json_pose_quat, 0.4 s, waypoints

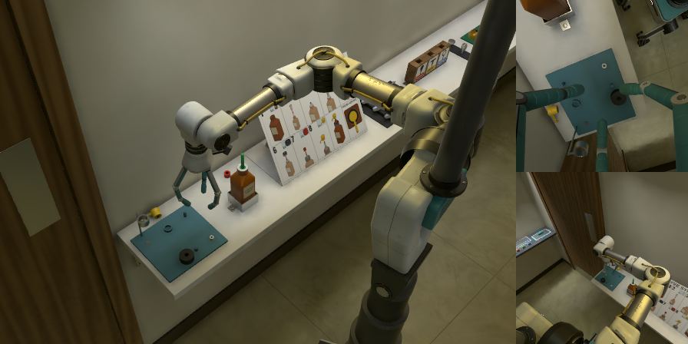R 559 83 189, 1 2 -100, -48 88 1, 56, tips 0 -34 199, 30 17 200, -30 17 200. Base. Camera -192 815 1410, 41 -55 -73, -79 -61 1
{"arm": {"position": [0.559, 0.083, 0.189], "rotation": [0.007, -0.246, 0.969, 0.006], "gripper": 0.056, "thumb": [0.000, -0.034, 0.199], "index": [0.030, 0.017, 0.200], "middle": [-0.030, 0.017, 0.200]}, "base": [0.000, 0.000, 0.000]}

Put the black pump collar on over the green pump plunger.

{"arm": {"position": [0.556, 0.161, 0.099], "rotation": [0.003, -0.491, 0.871, -0.002], "middle": [-0.030, 0.018, 0.200]}, "base": [0.000, 0.001, 0.000]}
